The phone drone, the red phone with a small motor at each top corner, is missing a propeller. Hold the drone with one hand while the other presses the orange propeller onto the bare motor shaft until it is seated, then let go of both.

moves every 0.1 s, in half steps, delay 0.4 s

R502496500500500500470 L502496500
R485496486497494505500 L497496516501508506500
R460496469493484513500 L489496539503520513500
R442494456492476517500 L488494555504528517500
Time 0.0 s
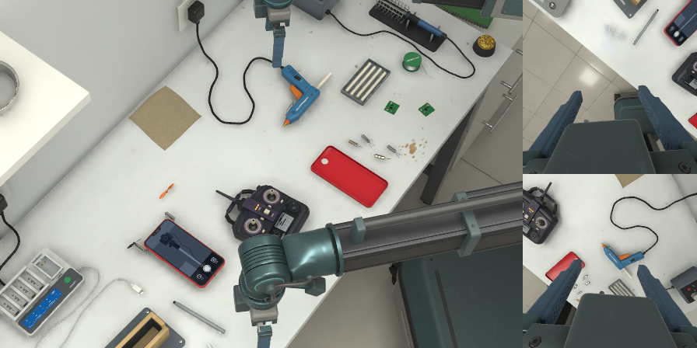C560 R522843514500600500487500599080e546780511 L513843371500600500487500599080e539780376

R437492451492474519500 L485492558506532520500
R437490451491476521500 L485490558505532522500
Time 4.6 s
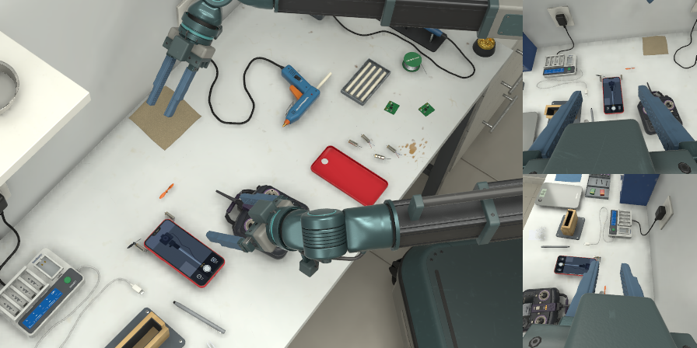C560 R468835470457570444421500561030e520789503 L500833415442568545561500579080e561789391

R502546500e498544502 L502546500e500544500
R502548500e498544500 L502548500e498544502
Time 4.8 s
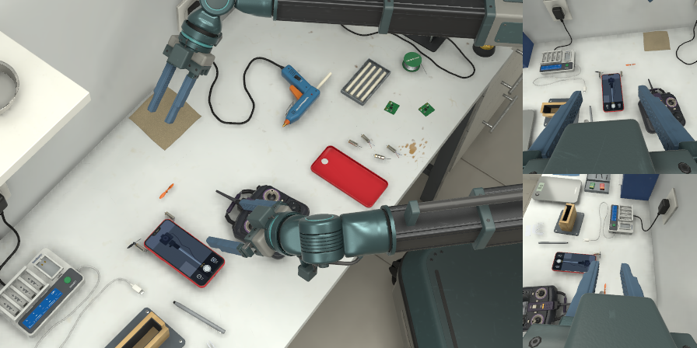C560 R468841470458571444421500561030e520794503 L500839415443569544561500579080e561794391

R502548500e498544500 L502548498e498544500
R502548500e498544500 L502548500e498544500
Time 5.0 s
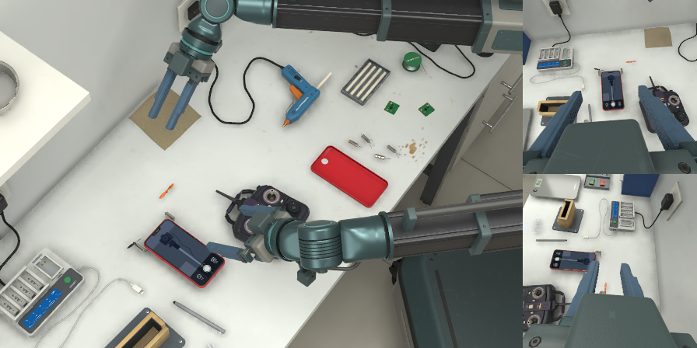C560 R468847470458571444421500561030e520802503 L500845415443569544561500579080e561802391

R502548498e498544500 L502548500e500544500
R502548498e498544500 L502548500e500544502
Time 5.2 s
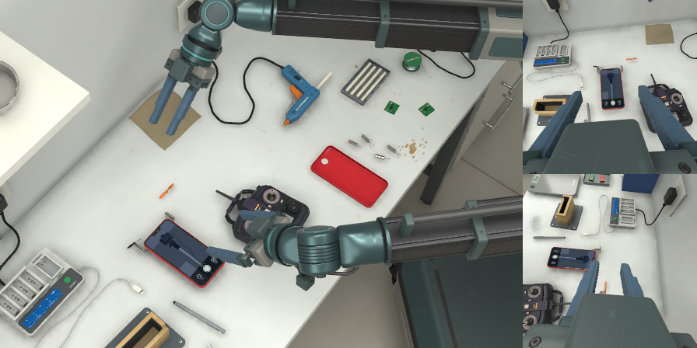C560 R468852470458571444421500561030e520807503 L500850415443569544561500579080e561807391

R502548500e498544500 L502548498e500544500
R502544500e500544502 L502544500e500544500
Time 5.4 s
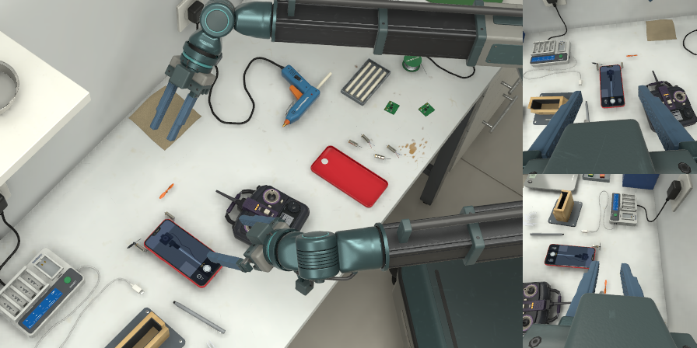C560 R468857470458571444421500561030e520812503 L500855415443569544561500579080e561812391

R502544500e500544502 L502544500e500544500
R502548500e496544499 L502550500e498544502
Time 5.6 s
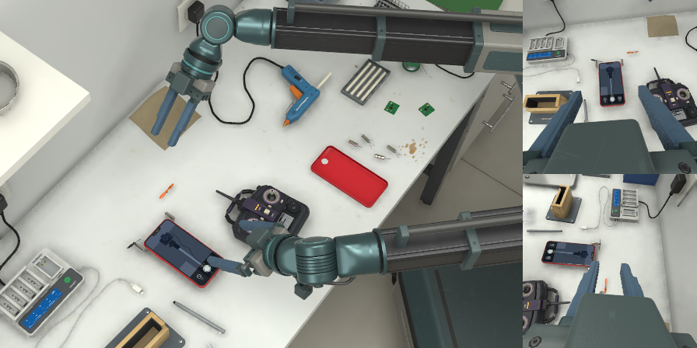C560 R468861470458571444421500561030e520814503 L500859415443569544561500579080e561814391

R502550500e496544499 L502550498e498544502
R502548498e498544500 L502546500e500544500
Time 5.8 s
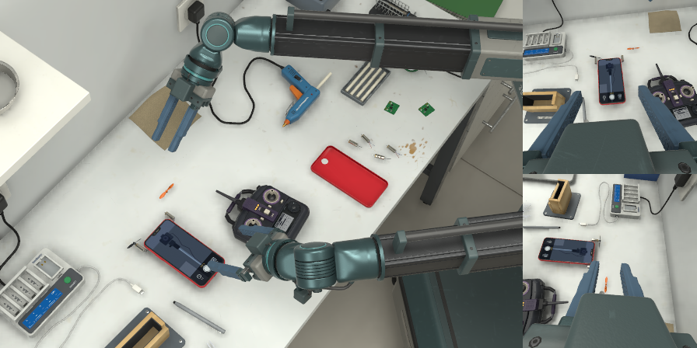C560 R468867470458571444421500561030e520822503 L500865415443569544561500579080e561822391

R502546498e498544500 L502544500e500544500
R502546500e498544500 L502546500e500544500
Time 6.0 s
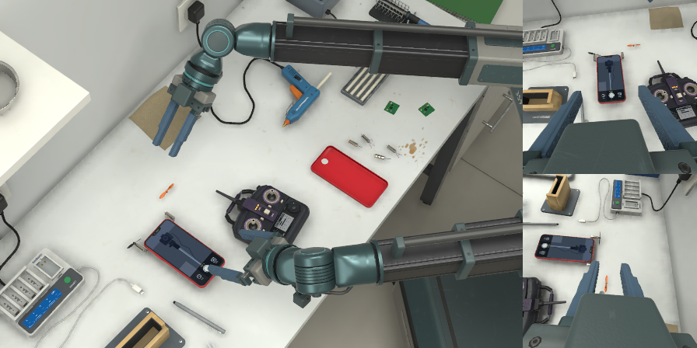C560 R469870470457571444421500561030e520824503 L500869415443569544561500579080e561824391

R502546500e498544500 L502548498e498544500
R502546500e498544500 L502546498e498544500
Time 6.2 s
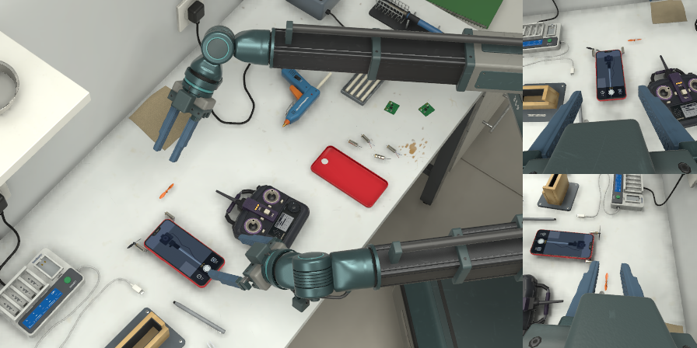C560 R469876470458571444421500561030e520829503 L500874415443569544561500579080e561829391

R500546500e496544499 L502546498e498544500
R500546500e498544500 L502546500e498544500
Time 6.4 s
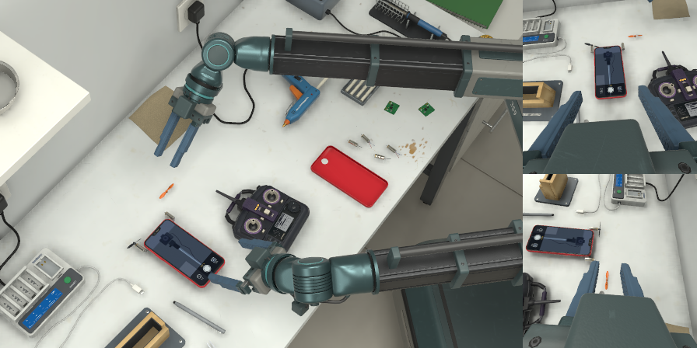C560 R469880470458571444421500561030e520834503 L500879415443569544561500579080e561834391

R502548500e498544500 L500548500e498544502
R502546500e498544500 L500546500e498544502
